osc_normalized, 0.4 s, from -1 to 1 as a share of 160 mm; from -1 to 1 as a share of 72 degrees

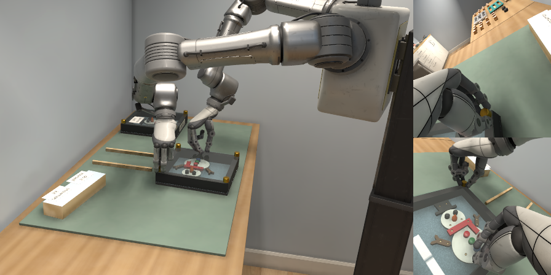R 509 15 71, -25 5 -97, 73 66 -15, 5, tips 17 40 134, 25 61 135, 7 61 135, -11 43 72. L 554 221 67, 0 -1 -100, 59 -81 1, 9, tips 17 -38 134, 26 -64 135, 6 -62 134, -11 -45 61. Base. Camera -134 1256 635, 43 -83 -35, -88 -48 6

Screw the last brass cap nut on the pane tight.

[0.000, 0.000, 0.000, 0.000, 0.000, 0.000, 0.72, 0.000, 0.000, 0.000, 0.000, 0.000, 0.000, 0.000, 0.000, 0.000, 0.000, 0.000, 0.000, -0.001, 0.001, -0.003, 0.000, -0.001, -0.678, 1.00, -0.005, 0.005, 0.001, 0.001, 0.007, -0.004, 0.000, 0.000, 0.000, 0.000, 0.000, 0.000, 0.000, 0.000, 0.000]
